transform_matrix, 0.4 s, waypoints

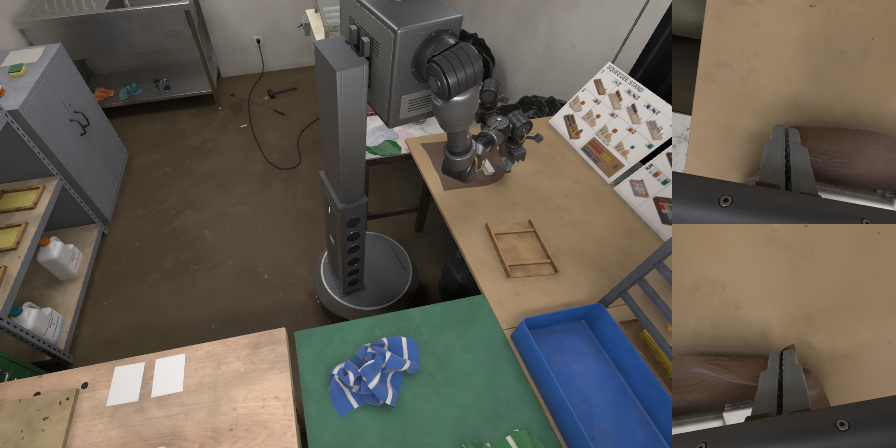R 526 -149 883, 17 -3 -99, -19 -98 0, 2. L 570 65 884, 17 -4 -98, -19 -98 1, 2. Base. Camera -466 -911 1864, 21 60 -77, 93 -37 -4
right matrix: 0.968 -0.188 0.165 0.526 -0.185 -0.982 -0.030 -0.149 0.168 -0.001 -0.986 0.883; gripper: 0.002
left matrix: 0.968 -0.185 0.171 0.570 -0.181 -0.983 -0.040 0.065 0.176 0.008 -0.984 0.884; gripper: 0.002
base: 0.000 0.000 0.000

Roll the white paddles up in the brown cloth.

right matrix: 0.946 -0.188 0.264 0.497 -0.182 -0.982 -0.048 -0.144 0.268 -0.003 -0.963 0.905; gripper: 0.000
left matrix: 0.946 -0.185 0.266 0.541 -0.177 -0.983 -0.057 0.071 0.272 0.006 -0.962 0.906; gripper: 0.000
